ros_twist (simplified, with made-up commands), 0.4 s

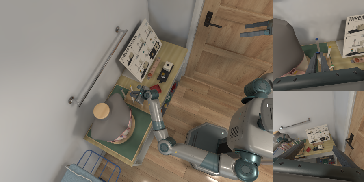R 232 -556 631, 87 -2 -50, -24 -90 -38, 128. L 849 -51 296, 70 -9 -70, -12 -99 0, 14. Base. Camera 491 353 1571, 24 -32 -92, -93 -35 -13

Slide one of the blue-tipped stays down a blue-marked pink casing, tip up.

right_twist: {linear: {x: 0.000, y: 0.000, z: 0.000}, angular: {x: 0.00, y: 0.00, z: 0.00}}
right_gripper: {position: 0.128}
left_twist: {linear: {x: -0.018, y: 0.023, z: 0.142}, angular: {x: 0.00, y: 0.00, z: 0.00}}
left_gripper: {position: 0.000}
cmd_vel: {linear: {x: 0.000, y: 0.000}, angular: {z: 0.000}}
